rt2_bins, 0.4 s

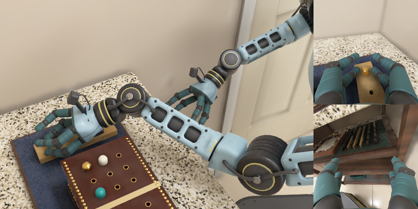R 394 -212 687, 68 57 -46, 49 -82 -30, 112, tips 19 -66 131, 19 66 131, -19 66 131, -19 -66 131. L 729 13 856, 92 16 -36, 17 -99 0, 28, tips 19 22 131, 19 -22 131, -19 -22 131, -19 21 131. Base. Camera 509 622 1545, -3 -72 -69, -100 4 1

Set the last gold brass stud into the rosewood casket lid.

0 128 128 128 128 128 128 0 128 128 128 128 128 128 128 128 128 128 128 128 127 129 129 128 128 128 212 128 124 128 128 132 128 128 132 128 128 125 128 128 128 128
